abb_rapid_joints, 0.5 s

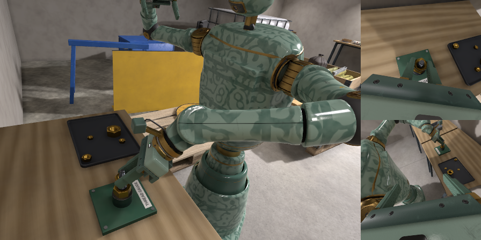R joints 77 71 -8 123 -78 113 -43, 302 -239 389, 13 77 -62, 98 -20 -4, 110. L joints 111 50 -114 102 -121 40 23, 624 205 92, 60 -34 -73, -51 -86 -2, 29. Torso joints 292. Camera 763 568 476, -53 -69 -50, -83 54 13
T_ROB_R: MoveAbsJ [77.3,70.9,-7.9,122.6,-77.9,112.8,-42.8], vmax, fine, tool0;
T_ROB_R: g_MoveTo 110.0;
T_ROB_L: MoveAbsJ [110.7,50.2,-114.3,101.6,-120.6,39.9,23.2], vmax, fine, tool0;
T_ROB_L: g_MoveTo 29.3;
Set_torso [291.6];

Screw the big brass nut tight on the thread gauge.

T_ROB_R: MoveAbsJ [77.2,71.0,-7.9,122.7,-77.8,112.8,-42.8], vmax, fine, tool0;
T_ROB_L: MoveAbsJ [111.0,50.1,-114.2,101.9,-120.6,40.4,23.3], vmax, fine, tool0;
T_ROB_L: g_MoveTo 42.3;
